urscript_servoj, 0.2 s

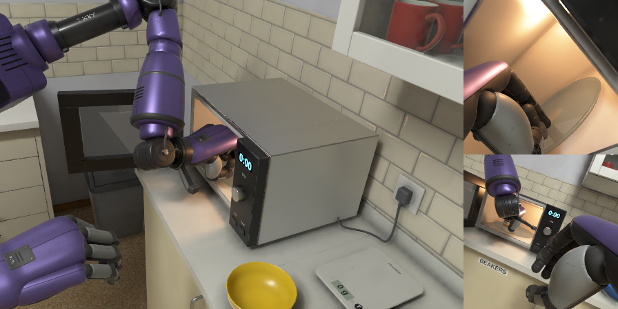R joints 72 44 -83 136 -152 34 -114, 529 75 57, 7 60 -80, 56 64 53, 29, tips 26 54 217, 36 109 219, 7 110 219, -21 110 213, -48 114 191. L joints -52 139 25 127 40 -104 146, 697 637 16, 28 55 -79, -42 -67 -61, 0, tips 37 -77 140, 30 -86 218, 10 -76 130, -17 -70 116, -39 -68 105. Torso joints 412. Camera 962 -443 693, -23 84 -49, 95 30 8
servoj([1.2619, 0.7606, -1.4446, 2.3728, -2.6586, 0.6020, -1.9972]) # right
rq_move(212) # right
set_thumb([0.026, 0.054, 0.217]) # right
set_index([0.036, 0.109, 0.219]) # right
set_middle([0.007, 0.110, 0.219]) # right
set_ring([-0.021, 0.110, 0.213]) # right
set_little([-0.048, 0.114, 0.191]) # right
servoj([-0.9068, 2.4221, 0.4300, 2.2097, 0.6947, -1.8206, 2.5488]) # left
rq_move(255) # left
set_thumb([0.037, -0.077, 0.140]) # left
set_index([0.030, -0.086, 0.218]) # left
set_middle([0.010, -0.076, 0.130]) # left
set_ring([-0.017, -0.070, 0.116]) # left
set_little([-0.039, -0.068, 0.105]) # left
set_torso([0.412])

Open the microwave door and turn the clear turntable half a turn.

servoj([1.2664, 0.7595, -1.4440, 2.3725, -2.6542, 0.6029, -1.9970]) # right
rq_move(211) # right
set_thumb([0.027, 0.054, 0.218]) # right
set_index([0.037, 0.109, 0.219]) # right
set_ring([-0.021, 0.109, 0.213]) # right
servoj([-0.9087, 2.4146, 0.4454, 2.1887, 0.6519, -1.7647, 2.4935]) # left
set_index([0.032, -0.072, 0.213]) # left
set_torso([0.410])
